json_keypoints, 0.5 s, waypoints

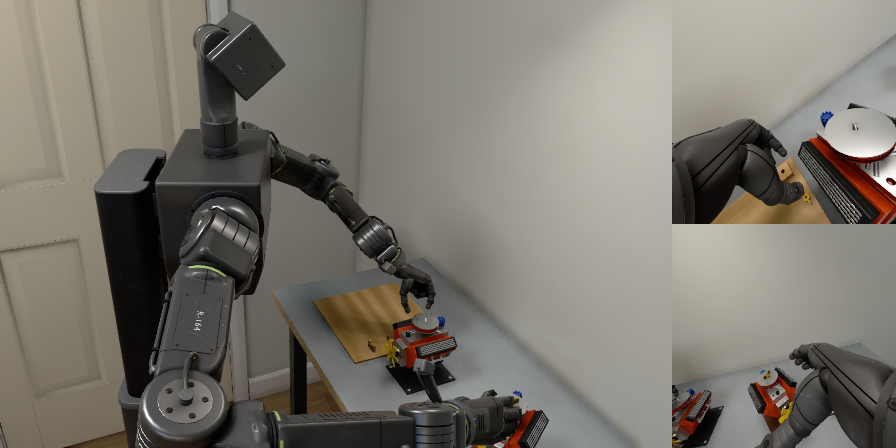R 449 -327 274, 1 81 -58, 100 -1 1, 81, tips 12 -21 97, 17 101 98, 3 101 98, -11 101 96, -23 96 79. L 457 145 124, 8 -19 -98, -97 -26 -3, 23, tips 12 -15 104, 12 -64 105, 5 -37 62, -9 -34 55, -18 -33 50. Base. Camera 206 -1035 940, 4 89 -45, 100 -4 2
{"right": {"points": [447.3, -424.8, 344.0, 398.8, -326.6, 273.8, 499.4, -327.8, 274.6], "thumb": [12.5, -21.5, 97.0], "index": [17.4, 100.7, 97.6], "middle": [3.1, 100.8, 98.5], "ring": [-10.6, 101.3, 95.5], "little": [-23.3, 96.4, 79.3]}, "left": {"points": [446.5, 168.3, 241.2, 435.6, 139.4, 123.2, 477.5, 150.4, 124.6], "thumb": [12.4, -14.5, 104.4], "index": [12.4, -64.4, 105.0], "middle": [5.2, -36.6, 62.2], "ring": [-8.7, -33.7, 55.2], "little": [-17.6, -32.7, 49.7]}, "base": [0.0, 0.0, 0.000]}

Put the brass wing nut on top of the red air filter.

{"right": {"points": [447.4, -425.0, 343.9, 398.9, -326.8, 273.7, 499.5, -328.1, 274.4], "thumb": [11.6, -20.8, 97.7], "index": [17.3, 100.1, 97.8], "middle": [3.2, 100.4, 99.1], "ring": [-10.5, 101.0, 95.1], "little": [-23.5, 97.6, 77.9]}, "left": {"points": [435.9, 191.4, 170.4, 436.2, 150.6, 55.2, 473.8, 176.4, 55.3], "thumb": [12.4, -12.9, 104.5], "index": [12.9, -66.3, 105.0], "middle": [5.1, -36.6, 62.7], "ring": [-9.0, -33.8, 55.4], "little": [-18.0, -32.7, 50.4]}, "base": [0.0, -0.1, 0.000]}
